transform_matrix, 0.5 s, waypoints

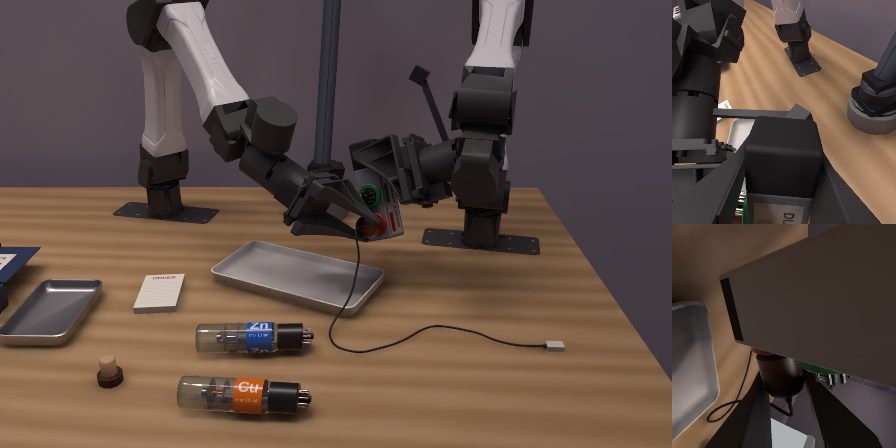R 273 139 908, 29 86 -42, -15 48 87, 31. L 182 123 984, -13 -90 -41, -86 31 -40, 51. Camera 1096 294 1299, -88 -22 -42, -23 97 -1
right matrix: -0.946 -0.155 0.286 0.273 0.183 0.475 0.861 0.139 -0.269 0.866 -0.421 0.908; gripper: 0.031
left matrix: -0.491 -0.861 -0.131 0.182 -0.302 0.309 -0.902 0.123 0.817 -0.403 -0.412 0.984; gripper: 0.051

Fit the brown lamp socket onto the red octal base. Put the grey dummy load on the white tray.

right matrix: -0.943 -0.147 0.298 0.270 0.198 0.474 0.858 0.141 -0.267 0.868 -0.418 0.908; gripper: 0.020
left matrix: -0.473 -0.871 -0.133 0.182 -0.313 0.308 -0.899 0.123 0.823 -0.384 -0.418 0.983; gripper: 0.039
